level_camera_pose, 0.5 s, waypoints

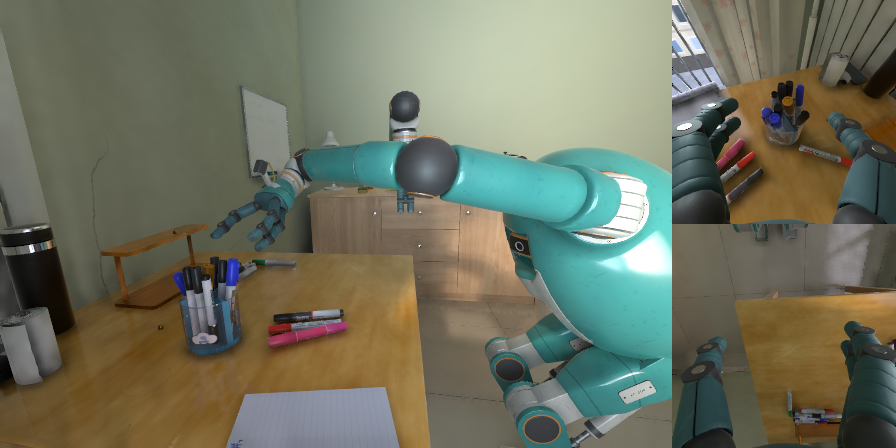R 174 120 777, 1 100 -1, -21 0 -98, 126, tips 0 -75 146, 12 74 147, -12 74 147. L -184 128 531, -51 50 -70, -80 1 59, 100, tips 0 59 145, 12 -58 147, -12 -58 147. Camera 303, -1 21 98, 100 5 0
R544530444501600499479500402126t500500500i500500500m500500500 L454532383449550430420501559100t500500500i500500500m500500500

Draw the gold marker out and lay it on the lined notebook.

L453532382454557432412479542073t500488500i500515500m500516500
